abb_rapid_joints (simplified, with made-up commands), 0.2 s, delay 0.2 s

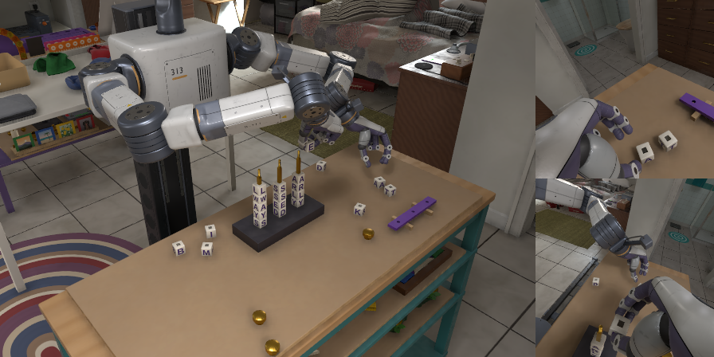R joints 92 14 -79 68 125 -82 -26, 510 62 1037, -41 0 -91, 0 100 0, 19, tips 15 29 124, 24 64 125, 7 63 125, -10 42 56, -22 41 51. L joints 50 63 -57 125 30 -101 129, 520 332 883, 38 -14 -92, -33 -94 0, 36, tips 15 -21 124, 24 -72 126, 6 -72 125, -10 -40 66, -22 -40 59. Torso joints 629. Base. Camera 1189 -668 1564, -63 56 -53, 67 74 -1
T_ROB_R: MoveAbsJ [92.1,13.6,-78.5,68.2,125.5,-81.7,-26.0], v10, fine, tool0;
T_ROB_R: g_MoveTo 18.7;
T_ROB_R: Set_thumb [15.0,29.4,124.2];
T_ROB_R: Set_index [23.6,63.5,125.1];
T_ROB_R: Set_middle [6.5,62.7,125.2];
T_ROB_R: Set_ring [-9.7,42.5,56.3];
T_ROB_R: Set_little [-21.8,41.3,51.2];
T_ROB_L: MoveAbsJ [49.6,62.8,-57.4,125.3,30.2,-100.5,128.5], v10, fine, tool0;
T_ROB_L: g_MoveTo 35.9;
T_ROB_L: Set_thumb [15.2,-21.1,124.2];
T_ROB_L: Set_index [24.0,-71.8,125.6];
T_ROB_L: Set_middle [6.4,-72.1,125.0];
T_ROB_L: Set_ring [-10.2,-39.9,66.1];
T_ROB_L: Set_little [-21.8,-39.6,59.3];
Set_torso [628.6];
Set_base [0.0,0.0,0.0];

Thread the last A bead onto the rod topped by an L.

T_ROB_R: MoveAbsJ [90.9,15.1,-78.3,73.5,124.9,-80.4,-24.6], v150, fine, tool0;
T_ROB_R: g_MoveTo 4.1;
T_ROB_R: Set_thumb [16.9,50.1,117.5];
T_ROB_R: Set_index [22.3,54.0,122.2];
T_ROB_R: Set_middle [6.0,52.0,121.2];
T_ROB_R: Set_ring [-9.9,41.9,56.4];
T_ROB_R: Set_little [-21.2,40.5,52.0];
T_ROB_L: MoveAbsJ [47.9,62.2,-58.7,123.4,27.4,-96.9,127.8], v100, fine, tool0;
T_ROB_L: g_MoveTo 36.0;
T_ROB_L: Set_thumb [15.4,-20.9,124.2];
T_ROB_L: Set_index [24.0,-71.9,125.5];
T_ROB_L: Set_ring [-10.3,-39.9,66.0];
T_ROB_L: Set_little [-21.5,-39.6,59.4];
Set_base [0.0,-0.2,0.0];
